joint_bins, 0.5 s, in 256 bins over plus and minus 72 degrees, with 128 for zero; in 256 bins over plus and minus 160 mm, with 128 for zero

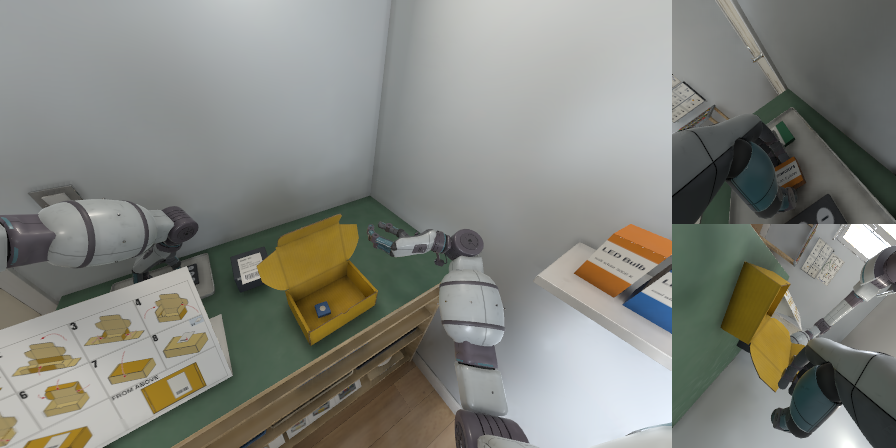R joints 26 13 20 101 99 -86 -151, 679 -251 1061, 86 51 1, -51 86 7, 32, tips 21 31 153, 30 84 154, 6 84 154. L joints 105 44 -123 79 74 -89 146, 725 467 904, 1 1 -100, 28 -96 -1, 40, tips 21 -27 153, 30 -87 154, 6 -88 154. Torso joints 539. Base. Camera 150 -17 1529, 77 -14 -62, -18 -98 0

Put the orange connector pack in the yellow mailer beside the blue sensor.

128 128 128 128 128 128 128 68 128 128 128 128 128 128 128 128 128 141 130 128 140 130 116 126 53 128 128 128 128 128 128 128 128 128 129 128 128 128
